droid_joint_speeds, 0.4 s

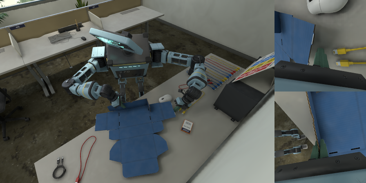R joints 117 41 -77 112 -82 74 -21, 475 -72 58, 0 47 -88, 100 2 1, 3. L joints 134 62 -105 92 -59 71 -154, 544 306 34, 2 -48 -88, -3 88 -48, 0. Torso joints 327. Base. Camera 1103 3 912, -67 3 -74, 9 99 -4

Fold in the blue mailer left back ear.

[0.00, 0.00, 0.01, 0.00, 0.01, -0.01, -0.01, 1.00, 0.16, -0.11, 0.09, 0.03, 0.05, 0.14, 0.23, 1.00, -0.001, 0.000, 0.000, 0.000]
